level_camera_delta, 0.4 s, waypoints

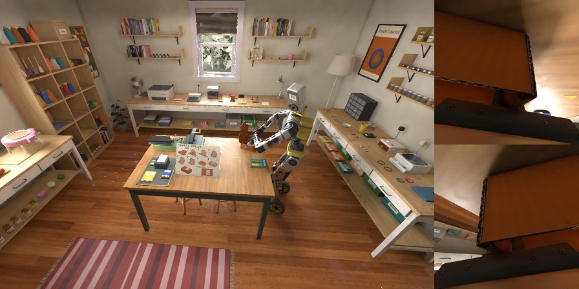R 427 1210 1905, -51 82 27, -44 2 -90, 16. L 328 1213 1703, -49 84 23, -45 -2 -90, 9. Base. Camera 1234, 0 56 83, 100 0 0

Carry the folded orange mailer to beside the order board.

R500520500501500500500 L499502500500501502498 B500500500
